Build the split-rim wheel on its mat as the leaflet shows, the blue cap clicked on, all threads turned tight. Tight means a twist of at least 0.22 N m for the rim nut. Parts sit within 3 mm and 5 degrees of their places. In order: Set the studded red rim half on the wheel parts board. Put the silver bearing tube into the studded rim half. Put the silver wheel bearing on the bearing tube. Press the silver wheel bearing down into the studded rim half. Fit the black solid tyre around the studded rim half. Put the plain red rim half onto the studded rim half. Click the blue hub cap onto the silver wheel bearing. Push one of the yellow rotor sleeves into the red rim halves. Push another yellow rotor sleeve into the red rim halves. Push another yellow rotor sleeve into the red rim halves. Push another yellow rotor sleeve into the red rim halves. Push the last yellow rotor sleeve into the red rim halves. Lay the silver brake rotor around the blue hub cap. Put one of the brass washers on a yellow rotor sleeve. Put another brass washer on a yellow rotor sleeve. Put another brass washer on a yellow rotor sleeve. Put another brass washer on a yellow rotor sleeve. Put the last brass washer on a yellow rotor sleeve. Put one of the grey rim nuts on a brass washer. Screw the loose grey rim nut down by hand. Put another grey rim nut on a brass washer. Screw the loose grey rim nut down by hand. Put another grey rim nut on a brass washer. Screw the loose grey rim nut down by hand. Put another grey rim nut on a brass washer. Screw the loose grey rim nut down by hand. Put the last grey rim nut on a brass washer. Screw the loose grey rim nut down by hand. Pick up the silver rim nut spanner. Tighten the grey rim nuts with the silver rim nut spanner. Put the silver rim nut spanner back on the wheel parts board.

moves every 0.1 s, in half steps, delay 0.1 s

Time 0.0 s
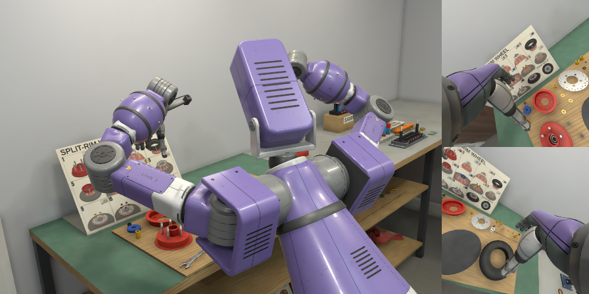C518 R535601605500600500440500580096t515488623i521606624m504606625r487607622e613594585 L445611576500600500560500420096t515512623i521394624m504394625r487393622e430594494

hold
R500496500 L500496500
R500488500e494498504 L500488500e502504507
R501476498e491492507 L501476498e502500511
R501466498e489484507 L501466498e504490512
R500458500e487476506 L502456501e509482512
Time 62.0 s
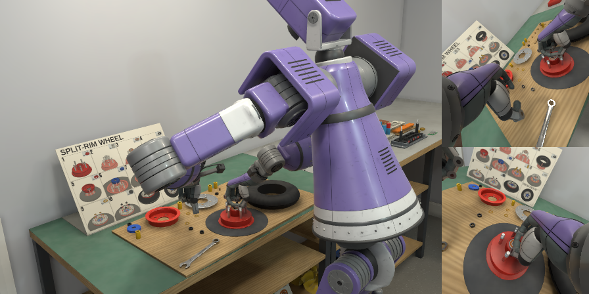C518 R504669585482597485430498571000t518541603i519553604m507544569r490541561e597618611 L473651552500600500524500403019t517477607i517430608m506456575r490459566e465581457

R507500493t499498502i499502502m500500497e501496507
R507476493m500500498e498490513
R504448496i499502501m500500501r499500501e495486515
R500432500t500497502i500503502m500500507r500499506e492482515
R500438500e491484514
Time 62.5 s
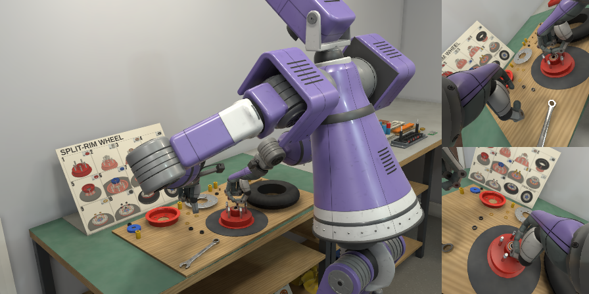C518 R505660584483597483430500571000t518539605i519556607m507544569r490541561e596616614 L473651552500600500524500403019t517477607i517430608m506456575r490459566e465581457

R500458500t500498501i500501501r500499505e493488510
R500480500
hold
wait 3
Ri500501500
Rt500494506i499509504m499501505r500500501
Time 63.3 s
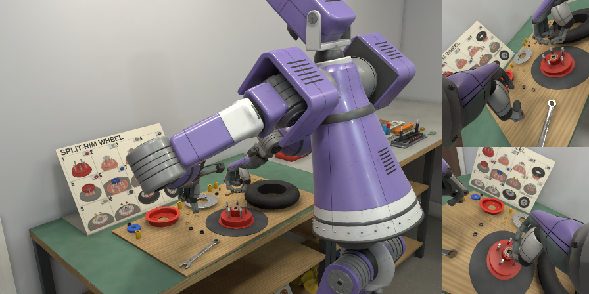C518 R505654584483597483430500571000t518537606i519557608m507544574r490540566e595614615 L473651552500600500524500403019t517477607i517430608m506456575r490459566e465581457

Rt499473516i497529510m498512524r500500513
Rt497445511i497550507m497546540r498525542
Rt495438496i500554498m497577530r496562546
Rt498454486i504537493m498574509r496588522
Rt498477486i505524490m501546493r500568498
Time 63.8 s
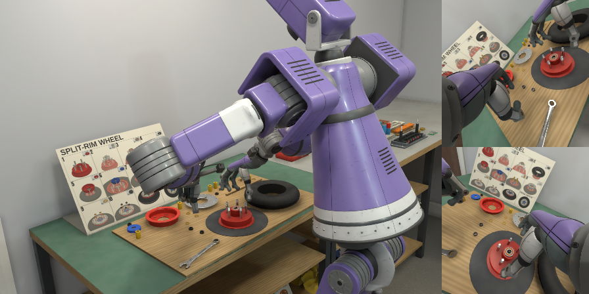C518 R505654584483597483430500571096t514472614i517618613m503614615r486596616e595614615 L473651552500600500524500403019t517477607i517430608m506456575r490459566e465581457

Rt501492492r501534489
Rr501510494
R501498501t501504503i501498502m500497502r500498503
R504488510501498499500t501510509i500491508m500491508r500490508
R506480524502492496500t500511509i500488510m500488510r500488510
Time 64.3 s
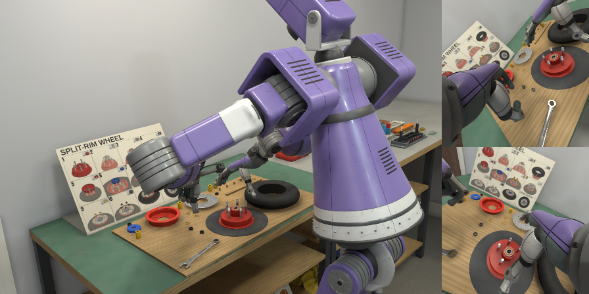C518 R505653585483597483429500571096t515468610i521626611m504627611r487626609e595613616 L473651552500600500524500403019t517477607i517430608m506456575r490459566e465581457

R515492549503482492500t500510507i500487509m500488509r500487509
R521510570505476487500t500507504i500486509m500487508r500488508
R528520586505472485500i500487507m500487507r500487506
R530522592505468485500t500504502i500487506m500488505r500487504e541442541
R532522593508466485500t500504503i500486503m500489503r500488502e535442535
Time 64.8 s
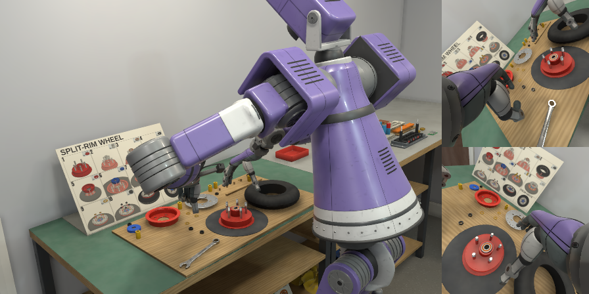C518 R511655603498599485416506554096t515480618i521605624m504607624r487605621e604602626 L473651552500600500524500403019t517477607i517430608m506456575r490459566e465581457

R530522592509466486500t500506504m500490501r500489500
R529520587509468486500t500508504i500490500m500488500r500489500
R525522577509472489500t500510504i500491500m500489500r500490500
R520516560509478492500t500513503i500496500m500495500r500495500
R514510542506484495500t500511502i500497500m500495500r500497500
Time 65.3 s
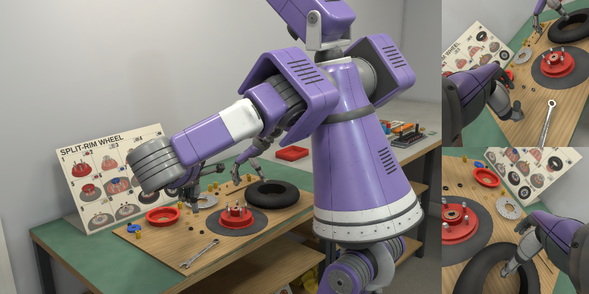C518 R519661625512599494406513530083t515492624i521589626m504591625r487589622e609592630 L473651552500600500524500403019t517477607i517430608m506456575r490459566e465581457

R506504521503492497500t500510500i500498500
Rt500510500
Rt500504501i500497500m500498500r500499500
Rt500499500i500499500m500499500
Rt500502500
Rt500500499
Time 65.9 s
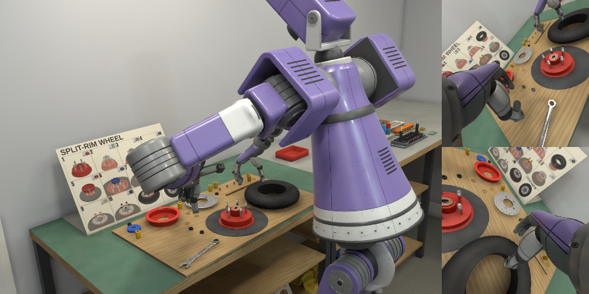C518 R520661628513599496405514527068t515504625i521587626m504587625r487588622e610591631 L473651552500600500524500403019t517477607i517430608m506456575r490459566e465581457

Rt500501499
Rt500502500
Ri500499500m500499500
Rt500500501i500502500m500494498r500499500
Rt500493500i498508500m500478490r500484496
Rt500488499i496516499m501464472r501460479
Rt500488499i495515498m502465460r502455455
Rt500489499i496508499m502479462r503472452
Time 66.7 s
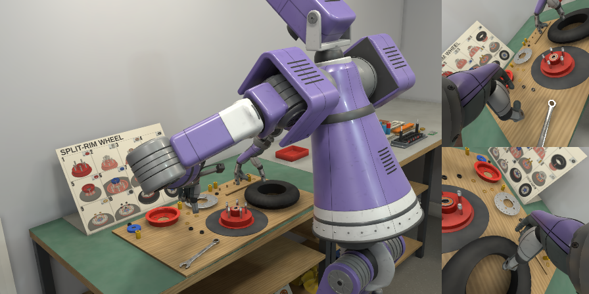C518 R520661628513599496405514527066t515495624i517601625m505551598r488549600e609591631 L473651552500600500524500403019t517477607i517430608m506456575r490459566e465581457

Rt500493499i498505499m501493477r502491467
hold
Rm500500497r500500496
R501498499t500506501i500498501
R498486491500496500500t500512501i500493501m500500499
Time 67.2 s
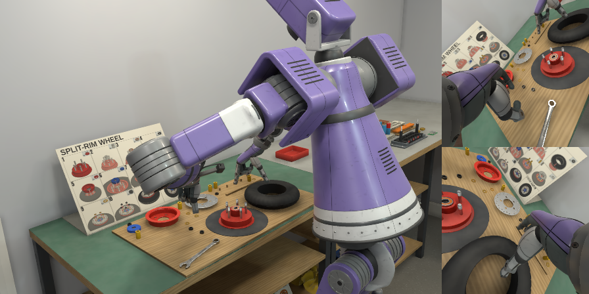C518 R520661627513599496405514527069t515489623i515604624m506544575r490540567e610591631 L473651552500600500524500403019t517477607i517430608m506456575r490459566e465581457

R495476483499492501500t500514500i500488501
R487480466496482504500t500512496i500487499
R482494448491474505500t500511490i500488492
R479502435490470507500t500512484i500488485
R477502431488468508500t501510486i501490484e479504501
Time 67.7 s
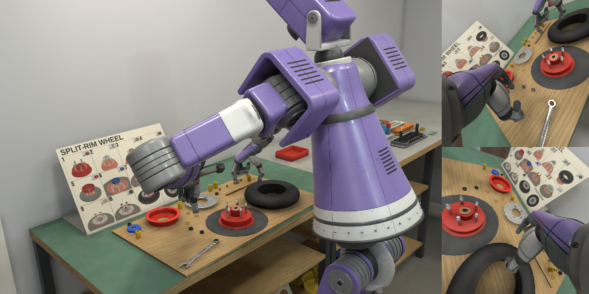C518 R516658617510599493401511510037t516511615i515583618m506544574r490540567e608591631 L473651552500600500524500403019t517477607i517430608m506456575r490459566e465581457

R476502430488466508500t501511491i501491490
R474502431487466507500t501511497i501490496
R476502430487466504500t501511499i501490499
R476500433487466504500t501509500i502488500
R476502433487466504500i502488500
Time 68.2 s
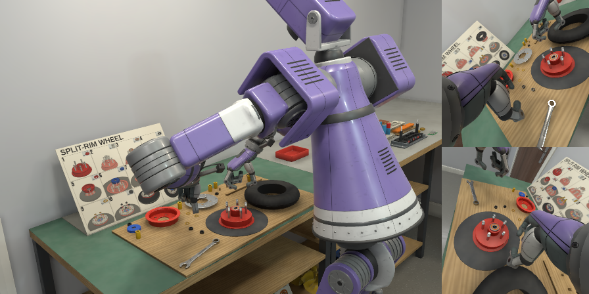C518 R510658598509599485403505478013t517527606i517567608m506544574r490540567e599594630 L473651552500600500524500403019t517477607i517430608m506456575r490459566e465581457

R476504433487468504500i501490500
R478516441489472502500t500505500i500495500
R482530451490476501500t500506500i500498500
R491540473494486500500t500498499i501497499r500500499
R498538491t500502497i501492496m500500498r500500497
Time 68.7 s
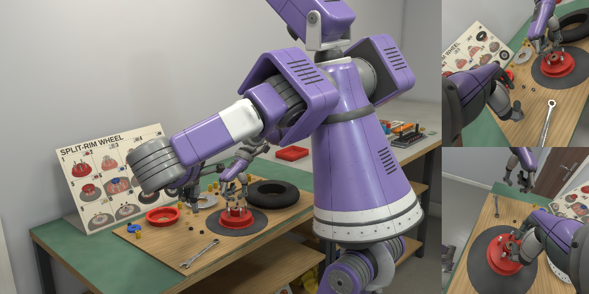C518 R505664584511597479410500455002t517534607i519558608m506543574r490540566e589599626 L473651552500600500524500403019t517477607i517430608m506456575r490459566e465581457

R501526499t500502500i500499500m501500500r500500499
Rt500503501m500500501r500500501
Rt500503501i499504502m500500501
Rt500503498i500497498m500500499r500501500
Rt500501500i500501500m499500500r500500501
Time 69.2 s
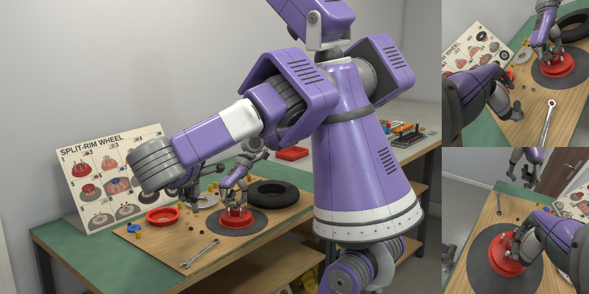C518 R505667584511597478410501455000t517536606i519556607m506543574r490540566e589601625 L473651552500600500524500403019t517477607i517430608m506456575r490459566e465581457

R499506501m500500501r500499500
R499514501t500500501m500500501r500499500
R500518500
R503524500
R503530500500500500500
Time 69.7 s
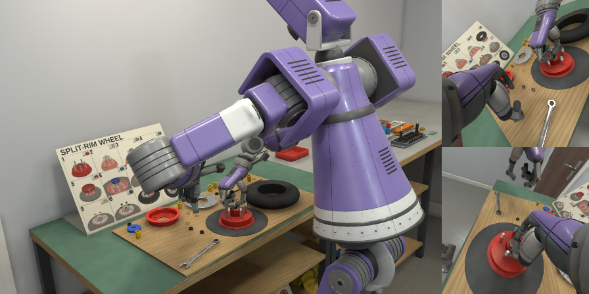C518 R505668584510597479411500455000t518539604i519557608m506543574r490540566e589601625 L473651551500600500524500403019t517477607i517430608m506456575r490459566e465581457

R504532502t499497503e496508496
R506532503t499496505r500501501
Rt498495505m500501502
Rt498494506i499501502r500501502
hold
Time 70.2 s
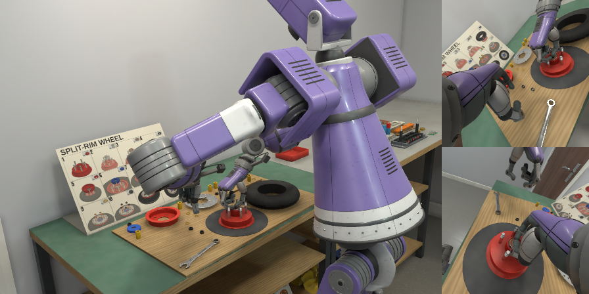C518 R504669584508597479411498455000t518540604i519556607m506543573r490540565e589601625 L473651551500600500524500403019t517477607i517430608m506456575r490459566e465581457

R508528503t498493506i499502502m500502503r500501502
R508512503t497493506
R508490503t497492506i499502502r500500502
R506464503t497490506i499502502
R503440503t498491504i500500501
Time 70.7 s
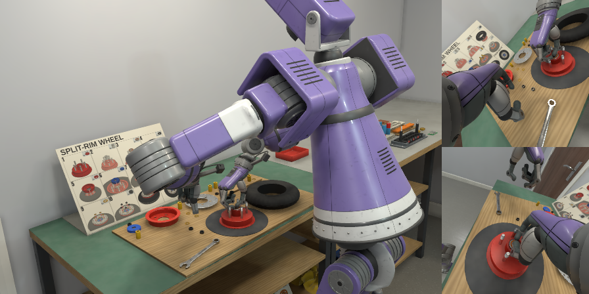C518 R505666584510597479411500455002t516534609i518558609m506544575r490540567e589600626 L473651552500600500524500403019t517477607i517430608m506456575r490459566e465581457

R500434500t501500499i500499499m500499499r500500499
R500444500t502504497
R500468500t502505496
R500490500
hold
